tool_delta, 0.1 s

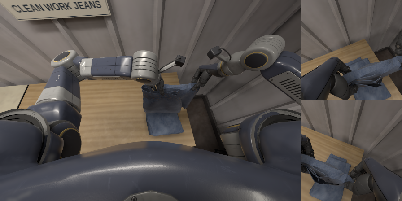R 204 407 256, -30 90 -33, -4 33 94, 4, tips 19 34 126, 22 53 126, 4 53 127, -13 47 122, -28 49 110. L 55 428 242, 35 90 -27, 14 -33 -93, 11, tips 13 -28 124, 21 -54 127, 4 -54 127, -12 -48 122, -28 -88 109. Base. Head 0 66. Camera 1673, 0 91 41, 100 0 0

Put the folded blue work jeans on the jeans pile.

R501499498500500500496t499524491i498486494m500493496l500501500 L501502498500500500489t503482495i499513495m500508496r500500500l500500500 B500500500
